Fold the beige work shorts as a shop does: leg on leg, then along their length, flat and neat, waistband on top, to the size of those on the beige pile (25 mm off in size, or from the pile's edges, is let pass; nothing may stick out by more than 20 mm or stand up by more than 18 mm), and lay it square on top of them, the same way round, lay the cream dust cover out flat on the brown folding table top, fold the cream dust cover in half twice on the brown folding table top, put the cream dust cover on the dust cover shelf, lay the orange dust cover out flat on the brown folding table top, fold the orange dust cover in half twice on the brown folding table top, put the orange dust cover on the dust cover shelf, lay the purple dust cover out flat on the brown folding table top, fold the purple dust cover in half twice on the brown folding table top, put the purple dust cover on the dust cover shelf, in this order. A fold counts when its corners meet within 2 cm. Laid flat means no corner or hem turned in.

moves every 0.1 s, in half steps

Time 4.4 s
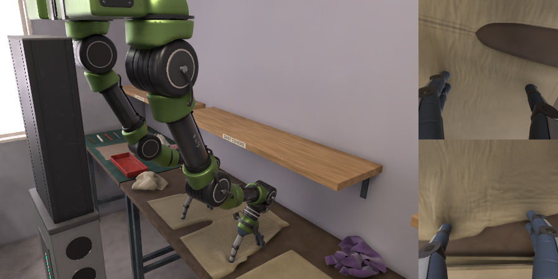C520 R533706506500600500580500560126t500425646i512574647m488574647e496613458 L484706577500600500420500440126t500575645i512426647m488426647e436612540

R499498498 L499498498
hold
R502484496505500494500 L499484498505500494500
R504462492514500482500 L499462498514500482500
R507440485520500473500 L496442495520500473500
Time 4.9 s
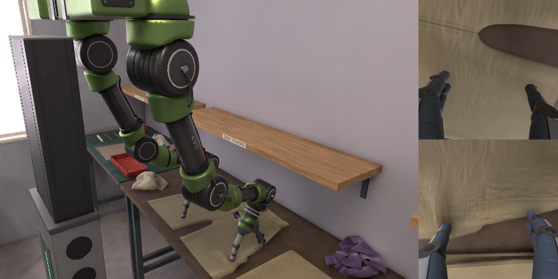C520 R534704506504600504580494560126t500425646i512574647m488574647e493614455 L484704577505600504420506440126t500575645i512426647m488426647e433614538

R507428483525500467500 L495428494525500467500
R508426477526508471500 L495428494521492468500
R512434472524520482500 L496436495510480470500
R517442468524530492500 L499446496498470474500
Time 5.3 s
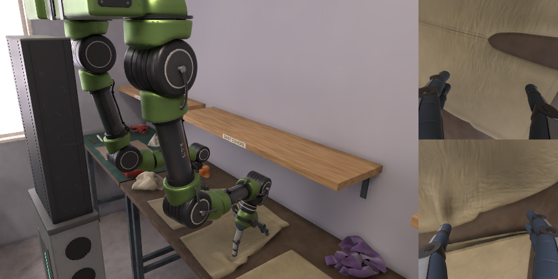C520 R535693502519597516581476553126t500425646i512574647m488574647e482619442 L484693576521597514426525437126t500575645i512426647m488426647e419619528

R520450466524536500500 L502454496492464476500
R521452465524538502500 L502456496491462477500
R520450463525538504500 L501456494491462477500
R519450462525538504500 L499454496491462477500
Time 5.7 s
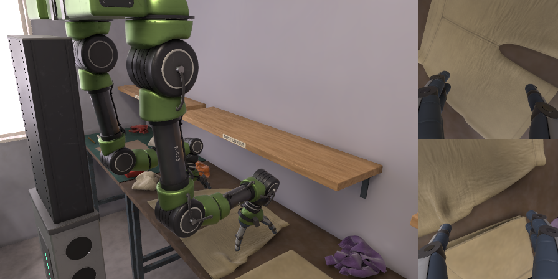C520 R539685497522594525590471532126t500425646i512574647m488574647e477620434 L485686576530594515444530423126t500575645i512426647m488426647e414620525

R518452460525538504500 L498454494490462475500
R519452462524540502500 L501454494490462475500
R520452463524540502500 L501456494488462477500
R519452464524540502500 L502456496488462477500
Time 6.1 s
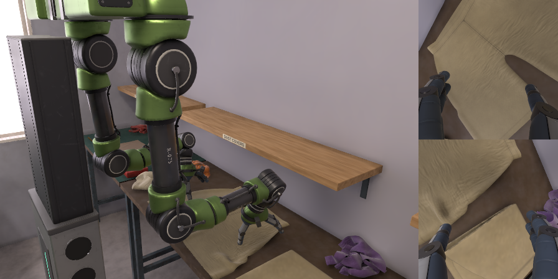C520 R542677492526591532595470508126t500425646i512574647m488574647e472621430 L485679575538591516465530411126t500575645i512426647m488426647e409621522

R519452464527538503500 L499456496489462478500
R517452463527538503500 L501456494491460477500
R517450463525538504500 L500456493491460477500
R517450463524540502500 L501456494490460475500
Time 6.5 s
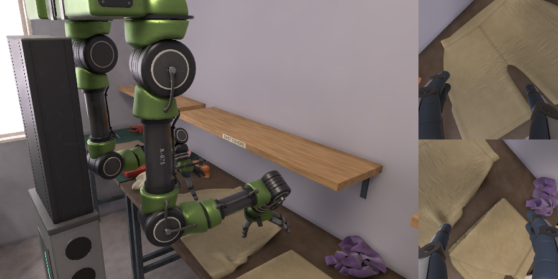C520 R545670486532587538595472484126t500425646i512574647m488574647e466621427 L486672575545587520489528405126t500575645i512426647m488426647e404621517

R517450463524540502500 L501456494490462475500
R516450464524540502500 L501456494490462475500
R517450463525538504500 L501456494490462475500
R517450463525538504500 L501456494488462477500
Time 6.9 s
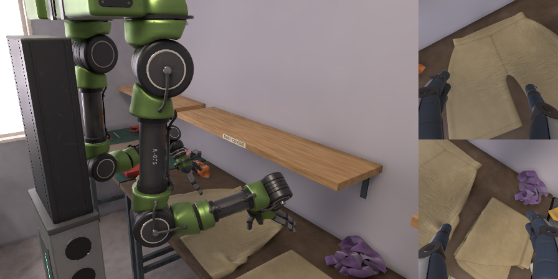C520 R548662481539582542589478461126t500425646i512574647m488574647e461620426 L486665574551582526512522403126t500575645i512426647m488426647e400621512

R517450463525538504500 L501456494491462477500
R517452463524540502500 L501456494491462477500
R519452464526540501500 L501456494491460477500
R519452464526540501500 L500456493490460475500
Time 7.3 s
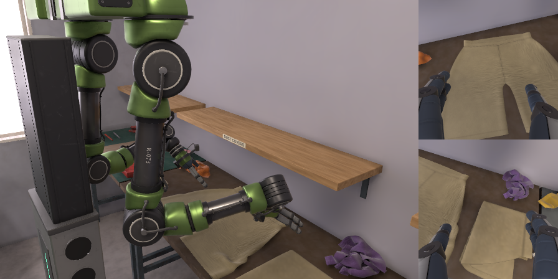C520 R552654475546577544579486440126t500425646i512574647m488574647e456620426 L487658574554577532535514407126t500575645i512426647m488426647e395620507

R517452465527538503500 L500454493490462475500
R519452464525538504500 L500454493490462475500
R517452463524538502500 L501454494491462477500
R515460469520532503500 L501464494491468481500
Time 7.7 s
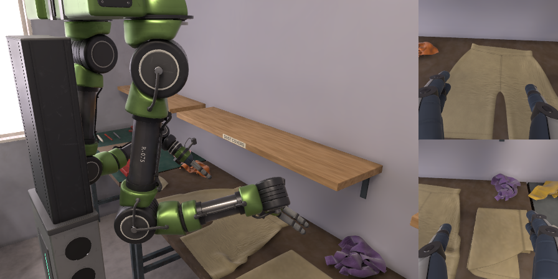C520 R555647470554572543565497424126t500425646i512574647m488574647e452619428 L487651573556572540554504416126t500575645i512426647m488426647e390618501

hold
hold
R500496497502504499500
R499498498 L500498500
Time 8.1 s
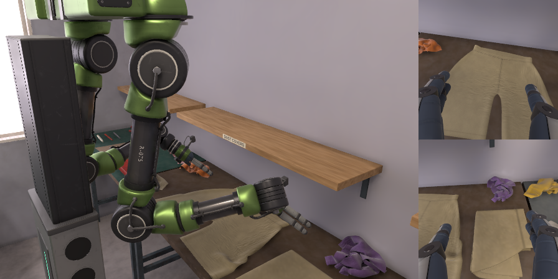C520 R556645468556571542560500420126t500425646i512574647m488574647e450619428 L487649573556571542560500420126t500575645i512426647m488426647e388618499

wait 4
L497498500
hold
hold
R497502502 L499496496502500496500
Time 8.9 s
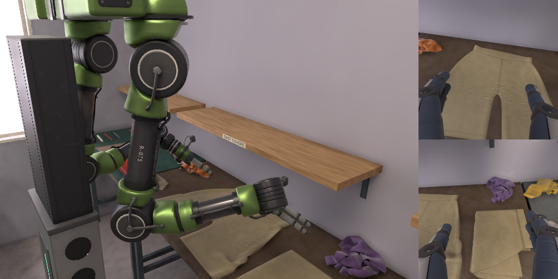C520 R556644468557571542560500420126t500425646i512574647m488574647e449618428 L487649573556571542560500420126t500575645i512426647m488426647e388618499

R498518524500502500500 L501488484509500489500
R498536551500504503500 L506478471516500478500
R498550573 L506472461522500469500
R498556583500504503500 L507468455526500464500
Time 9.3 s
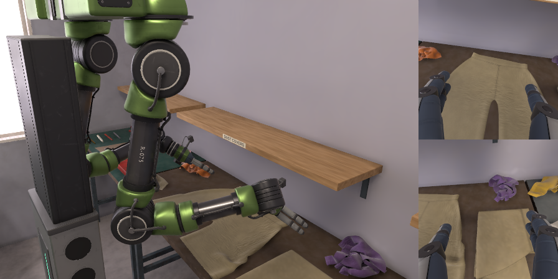C520 R556650476556572541559500419126t500425646i512574647m488574647e449618426 L488646569564561547560500420126t500575645i512426647m488426647e384616495

R498560586498504501500 L507466455527500463500
R498562586498506501500 L509466454529500462500
R498562586498506501500 L509466454529500462500
R499562587500506503500 L510468453527500463500
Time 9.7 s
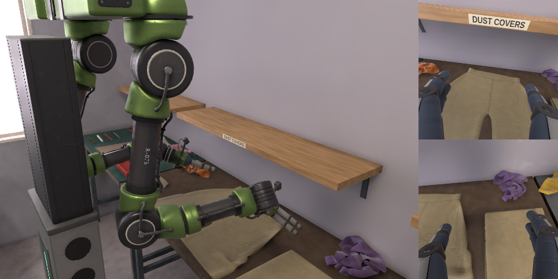C520 R556660489557573538556500417126t500425646i512574647m488574647e453619422 L490640562574539555559500420126t500575645i512426647m488426647e373612491

R499560587500504503500 L509468454527500463500
R497562588500504503500 L510468456527500463500
R497562588500504503500 L510468456527500463500
R498558583498504501500 L508472460527498466500
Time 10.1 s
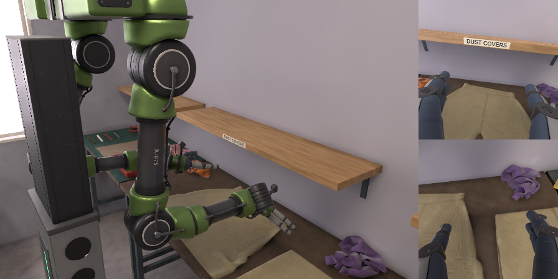C520 R556670503557574536554500416126t500425646i512574647m488574647e460620422 L492634555580515559559500419126t500575645i512426647m488426647e365609493

R497542561 L506480471520498476500
L501490484512498486500
R498508514 L500496493505500494500
hold
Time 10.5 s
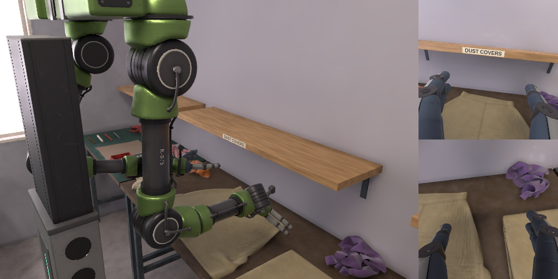C520 R556674509557574535553500415126t500425646i512574647m488574647e464620424 L493632552580504560560500420126t500575645i512426647m488426647e362608498

hold
hold
L499498498 B501500501
B506498511
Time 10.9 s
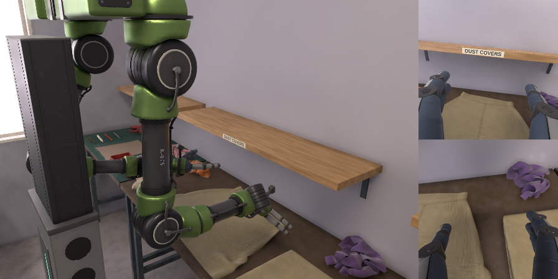C520 R556674509557574536553500415126t500425646i512574647m488574647e464621424 L493632552580504560560500420126t500575645i512426647m488426647e362608498

B516496528
B527495545
B534494555
R509506506 B535493557
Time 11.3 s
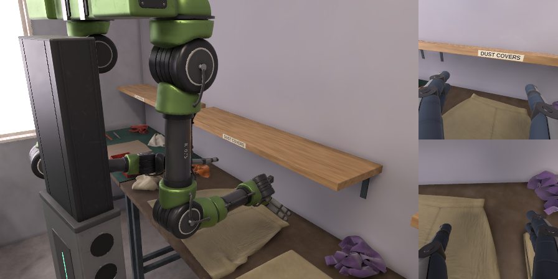C520 R558674533552574543564500423126t500425646i512574647m488574647e477621434 L490632566571504570570500429126t500575645i512426647m488426647e367609495

B531494550
B522496536
B510498517
hold
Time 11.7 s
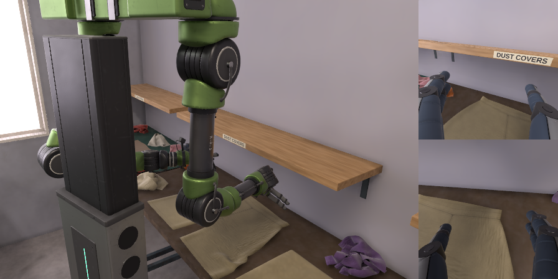C520 R560674549547574547571500429126t500425646i512574647m488574647e489620445 L489632577565504576576500435126t500575645i512426647m488426647e372608493

hold
hold
hold
hold
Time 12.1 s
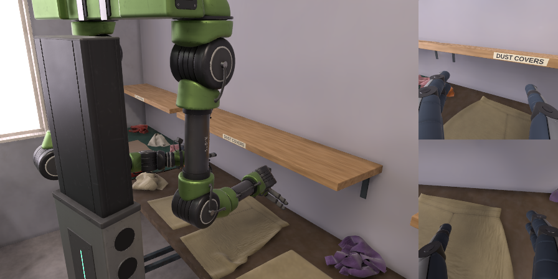C520 R558674547548574547571500429126t500425646i512574647m488574647e488621444 L487632575565504576576500435126t500575645i512426647m488426647e372608493

hold
hold
hold
hold
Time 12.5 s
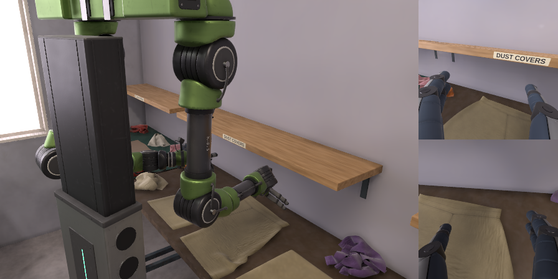C520 R559674548548574547571500429126t500425646i512574647m488574647e489621445 L488632576565504576576500435126t500575645i512426647m488426647e373608493

R503508500500502500500t500507500i500493500m500493500 L499514471491504509500t500492500i500508500m500508500
R511518505t500512500i500488500m500488500 L501530447481506519500t500488500i500512500m500512500
R516526508500504500500t500511500i500489500m500489500 L502544424476508528500t500489500i500511500m500511500
R517528510500504500500t500511499i500490499m500490499 L501548416472508530500t500489500i500511500m500511500
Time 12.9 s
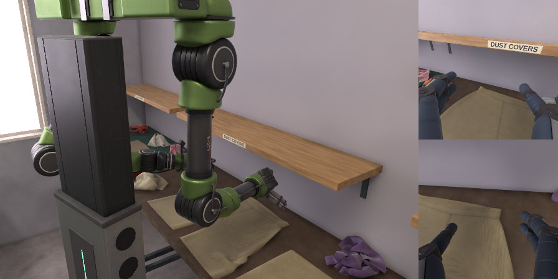C520 R561677548548574547570500428108t500437646i512562647m488562647e489621446 L489637568566517573574502433108t500563646i512438647m488438647e367607496

R517528510500506500500t500511500i500489500m500489500 L499548414472510530500t500489500i500511500m500511500
R516528508500506500500t500511500i500489500m500489500 L497548414471510528500t500489500i500511500m500511500
R516528508t500512500i500488500m500488500 L497548414471510528500t500489500i500511500m500511500
R516528508500504500500t500511500i500489500m500489500 L498550412471508531500t500489500i500511500m500511500
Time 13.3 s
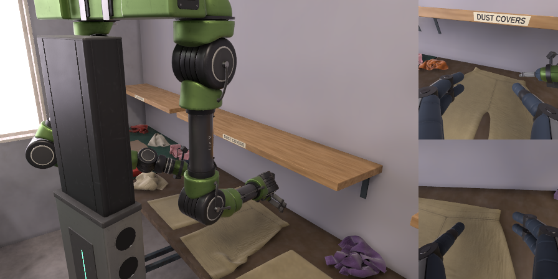C520 R563681550549574545568500426080t500451646i512548647m488548647e492621448 L488646554566538565570503428081t500550646i512452647m488452647e359605506

R517528507500506500500t500511500i500489500m500489500 L499550414471508531500t500489500i500511500m500511500
R517530507t500511500i500488500m500488500 L499552414471508531500t500489500i500511500m500511500
R516530508500506500500t500512500i500488500m500488500 L498552415471508531500t500489500i500512500m500512500
R516530508t500512500i500488500m500488500 L498550415471508531500t500488500i500512500m500512500
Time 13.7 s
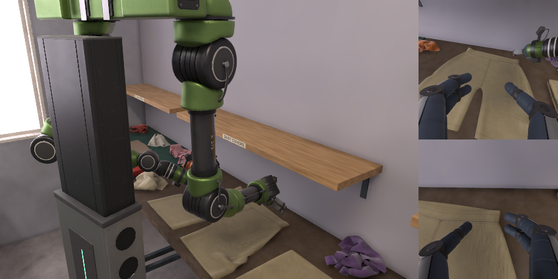C520 R566686552551574544566500425053t500465646i512534647m488534647e494621451 L488654540560558554566503425054t500536646i512465647m488465647e358605519

R515530507500504500500t500503500i500498500m500498500 L499550414471508531500t500499500i500501500m500501500
R517528507502504499500t500511497i500491498m500491498 L499552414471508531500t500492498i500506499m500506499
R517528507500506500500t500502500i500498500m500498500 L500552411469510532500t500496500i500504500m500504500
R517528507t500510498i500492499m500492499 L503554412469510532500t500493499i500506499m500506499
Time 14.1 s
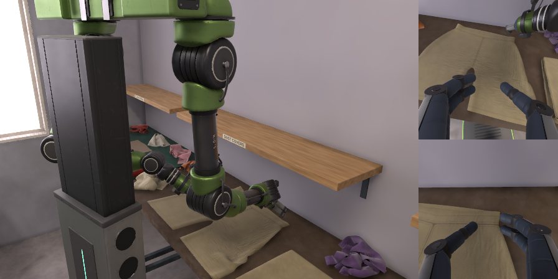C520 R569691553552574543564500423039t500472645i512528646m488528646e497621454 L488663527551575541562501421041t500529645i512471647m488471647e363608527

R515524507497504502500t500500501i500498501m500498501 L510556411472508533500t500485496i500512497m500512497
R515520507494502505500t500507499i500495499m500495499 L520560412475506530500t500497499i500503499m500503499
R515518504492502506500t500497501i500501500m500501500 L527562411475504530500t500491498i500508499m500508499
R515516504490500507500 L531564413478502531500t500507503i500496502m500496502
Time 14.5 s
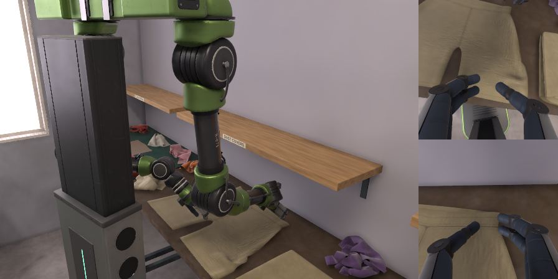C520 R571694554551577540563499422032t500476645i512525646m488525646e500620457 L491673513539588529559500419024t500520643i512479645m488479645e373613529

R515516504489500508500t500496501 L533566412478502531500t500506502
R515514504489500508500 L533566412478502531500
R515514504487500507500 L533564412476502532500
R512514503487502507500 L532564415477502529500
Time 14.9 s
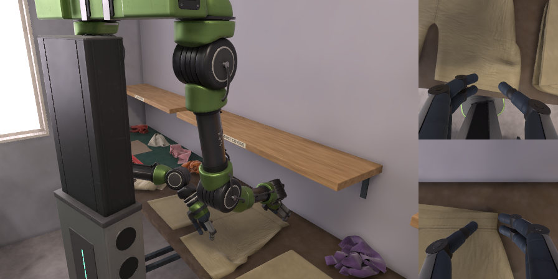C520 R574697555548581535563497422036t500473646i512526646m488526646e504620462 L496684499523596518558501419035t500527645i512474647m488474647e389618528

R512514503487500507500 L532564415477502529500
R514514505489500508500 L532566415477502529500
R515514504489500508500 L532566415478502531500
R515514504490502507500 L531564420477502529500
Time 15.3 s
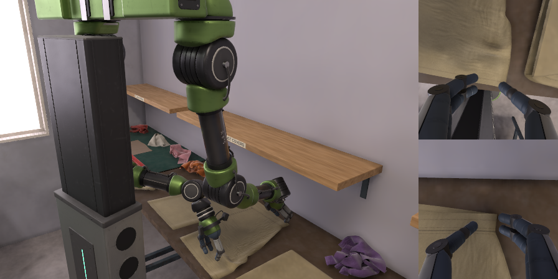C520 R576700555544585529563494422036t500473646i512526646m488526646e508618466 L501695486507600506558501418036t500527645i512474647m488474647e404621523

R510510503492502506500 L524546441484502522500
hold
R500500500498500501500
hold
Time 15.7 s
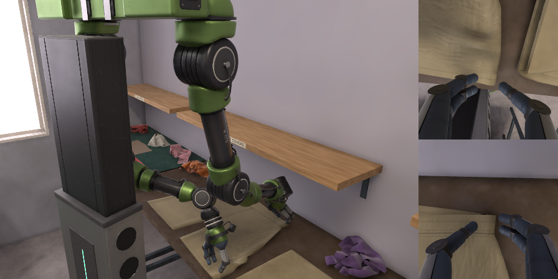C520 R577701555543586527562494422036t500473646i512526646m488526646e510618468 L503699480500600501557501418036t500527645i512474647m488474647e414621520

hold
hold
hold
hold
R500498500
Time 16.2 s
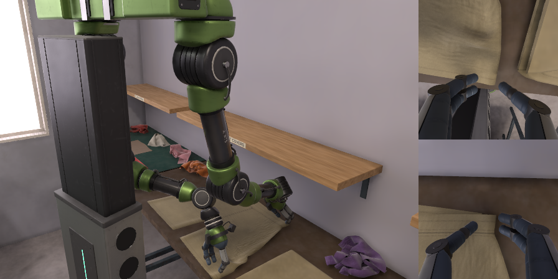C520 R577701555543586527562494422036t500473646i512526646m488526646e510618468 L503699480500600500557500418036t500527645i512474647m488474647e414621520

R498498501
R498498501
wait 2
R500508500 L500516500
R500518500 L503532500
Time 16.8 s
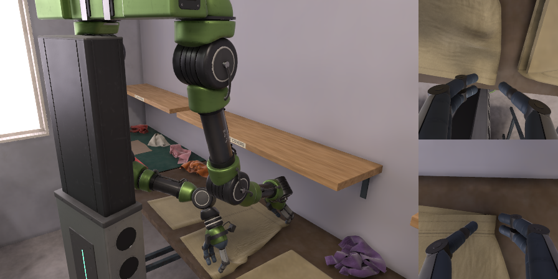C520 R577701556543586527562493422036t500473646i512526646m488526646e511617469 L503700480500600500557500418036t500527645i512474647m488474647e414621520

R499526498 L504544502
R499530498 L506546501
R499524498 L503538500
R499518498 L500526500
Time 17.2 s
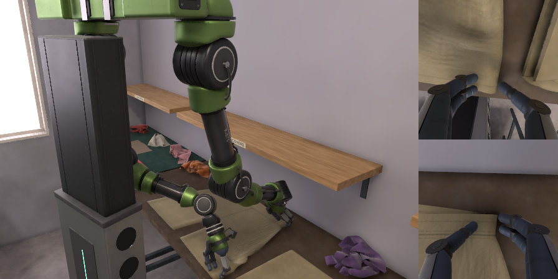C520 R578706556543586527562494422036t500473646i512526646m488526646e512617470 L504707480500600500557501418036t500527645i512474647m488474647e417620519

R499510498 L500514500
R497508500 L499508498
hold
hold
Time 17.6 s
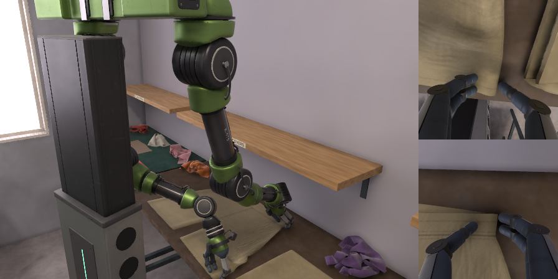C520 R578707556543586527562493422036t500473646i512526646m488526646e513616471 L504708480500600501557501418036t500527645i512474647m488474646e418620519

R499502498 L498508501
Rm500500501
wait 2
R499504498495500496500t500505500i500496500m500496500 L497506500t500495500i500505500m500505500
R497504500491500494500m500495500 L497504500
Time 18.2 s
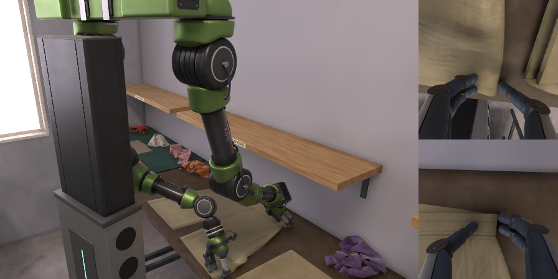C520 R578707556544586526562492422033t500475646i512524646m488525646e513616471 L504708480499600501557501418033t500525645i512475646m488474646e418620519

R497502500491500494500t500505500 Lt500495500
Rt500505500i500496500m500495500 L499504498t500495500i500505500m500504500
Rt500505500i500496500m500495500 Lt500495500i500505500m500504500
Rt500505500m500495500 Lt500495500m500504500
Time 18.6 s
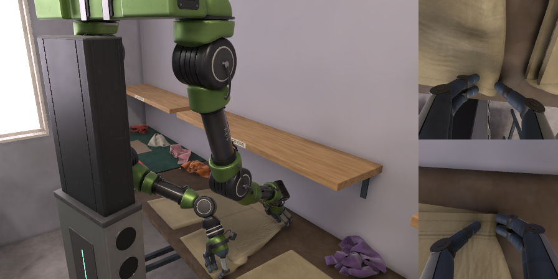C520 R577707556545586523562489422024t500479646i512520646m488519647e513616472 L504708480500600501557501418024t500519645i512477647m488477646e418620519

Rt500505500i500496501m500495500 Lt500495500i500505500m500504500
Rt500506500i500496501m500495500 Lt500495500i500505500m500504500
Rt500506500i500496500m500495500 L499504498t500495500i500505500m500504500
Rt500500499i500494500m500495500 Lt500495500i500505500m500499500
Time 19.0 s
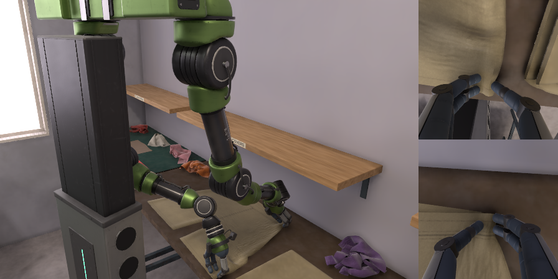C520 R577707556545586523562488422015t500484646i512516647m488515647e513616472 L504708480500600501557501418017t500513646i512479647m488479646e418620519

Ri500494500m500495500 Lt500495500i500505500m500499500
Ri500495500m500494500 Lt500495500i500501500
R499504498i500494500m500494500 Lt500495500
Ri500494500m500494500 Lt500494499
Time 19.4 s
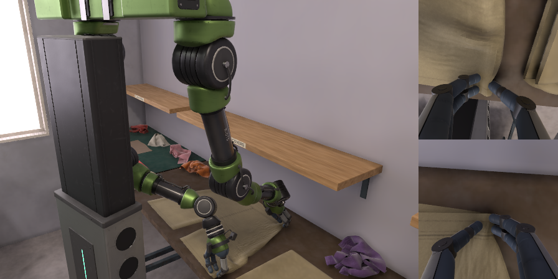C520 R578707555546586523562488422012t500481645i512509647m488512647e513616472 L504708480500600501557501418013t500508646i512478647m488477646e418620519

Rt500499500i500494499m500493499 Lt500494499
Ri500494499m500493499 Lt500494499
Ri500494500m500493499 Lt500499500
Rm500493499 Lt500497498i500505498m500504499
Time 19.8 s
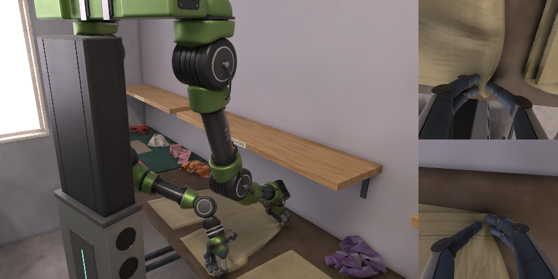C520 R578707555546586523562488422009t500481645i512502647m488510648e513616472 L504708480500600501557501418009t500504645i512478647m488477646e418620519

Rm500492499 Lt500495497i500508498m500506499
hold
Rm500492499 Li500506499
Ri500499499m500496498
Rt500505499i500496498m500493497 Lt500496498i500506498m500506498
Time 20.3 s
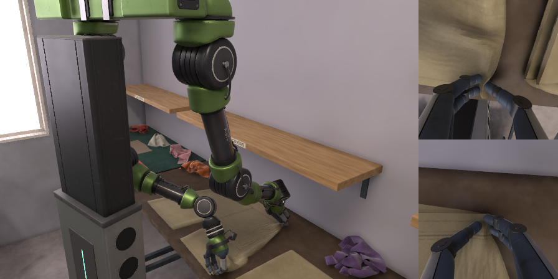C520 R578707556546586523562487422007t500480645i512500647m488508648e513616472 L504708480500600501557501418003t500501643i512481646m488479646e418620519

R496504498t500512496i500490495m500487494 L499502498t500489494i500512496m500511496
R496502498t500520492i500485492m500480491 Lt500483489i500518493m500517494
R496500498t500519490i500485491m500480489 L497500500
Rt500517491m500484491 L496500498t500484490
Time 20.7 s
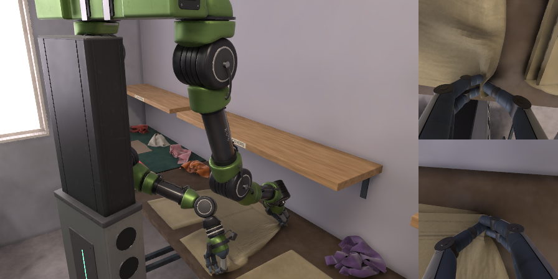C520 R578707556545586523562488423000t500488643i512494644m488501645e513616472 L504708480500600501557501418000t500498642i512483645m488482645e418620519

Ri500489493m500484492
R497496500t500511496i500493496m500488495 L496498498m500515495
R496490501t500505499i500498499m500493498 L492490503
R495482504t500504499m500494498 L490478510
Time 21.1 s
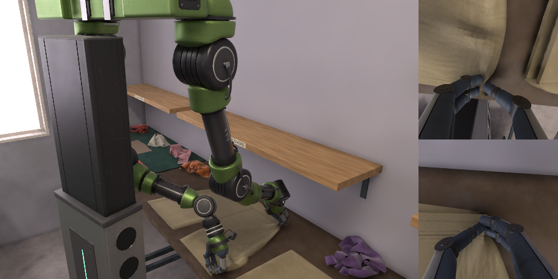C520 R577707556545586523562488422000t500488643i512494644m488501646e512617472 L504707481500600501557501418000t500498642i512483645m488482645e417621519

R493474507i500498499m500493497 L486470515
R494470509t500505498 L486464518
R491470509 L484462519
R491472509 L487464519m500514495
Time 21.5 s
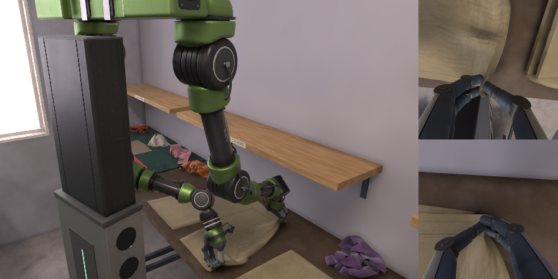C520 R577702557545586523562488422000t500488643i512495644m488501646e511617470 L502702483500600500557500418000t500498642i512484645m488483645e413621521

R494478505 L488474514
hold
Li500516494
hold
hold
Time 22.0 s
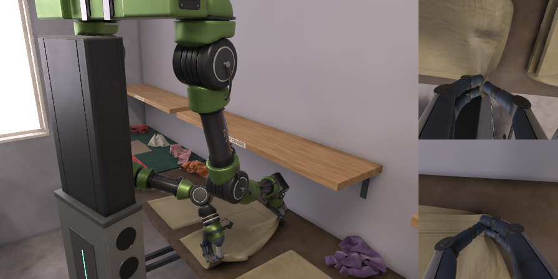C520 R576700557545586523562488422000t500488643i512495644m488501646e510617470 L501699485500600500557500418000t500498642i512484645m488483645e411621521

R496494505502500496500 L489482515
R491488509505500494500 L481464531
R489482513506500491500 L471450546
R488480514506500491500 L469444550
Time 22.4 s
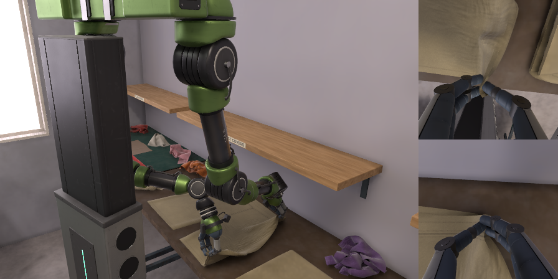C520 R576699559548584525562488422000t500488643i512495644m488501646e509618469 L498694490500600500557500418000t500498642i512484645m488483645e407621522

R489478515506500491500 L466444552
R488480514509500491500 L466442552
R491480514509500491500 L466442552
R491480511509500491500 L466442552
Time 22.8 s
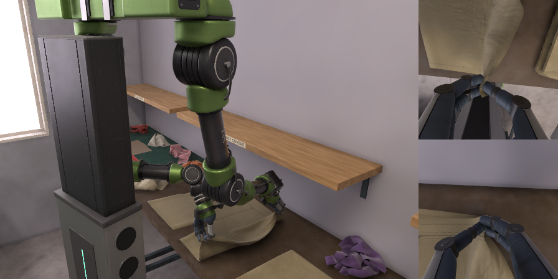C520 R574696561552581528561488422000t500488643i512495644m488501646e507618468 L493685498500600500557500418000t500498642i512484645m488483645e399620523

R491480511507500490500 L466442552
R489480513507500490500 L466444552
R489480513506500491500 L466444552
R491478514507500493500 L468444551
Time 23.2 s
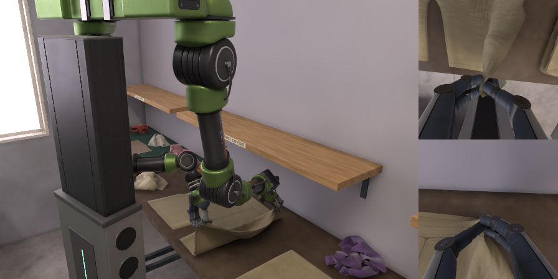C520 R573693564556577531560488421000t500488643i512495644m488501646e505619466 L488676506500600500557500418000t500498642i512484645m488483645e392619522

R491480514507500493500 L468444551
R489482513507500493500 L468446548
R491486509505502494500 L476460535
hold
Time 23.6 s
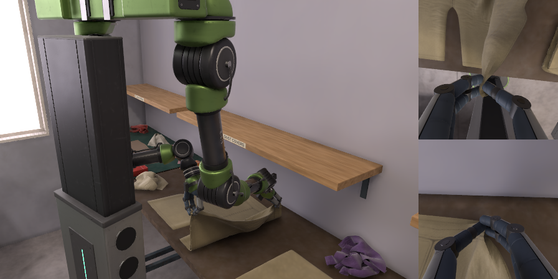C520 R572690566559574533560488421000t500488643i512495644m488501646e504619465 L484669513500600500557500418000t500498642i512484645m488483645e388618520

hold
R500498500502500499500
hold
Li500516494
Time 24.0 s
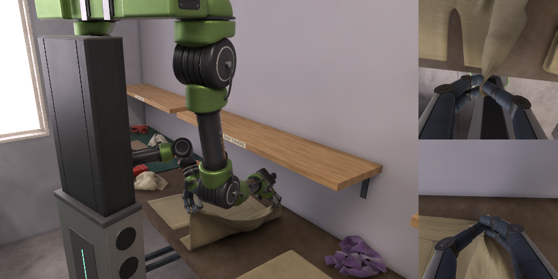C520 R572690566559574533559488420000t500488643i512495644m488501646e504619465 L484668514500600500557500418000t500498642i512484645m488483645e388618520

hold
hold
B501502500
B503509500
B507520500
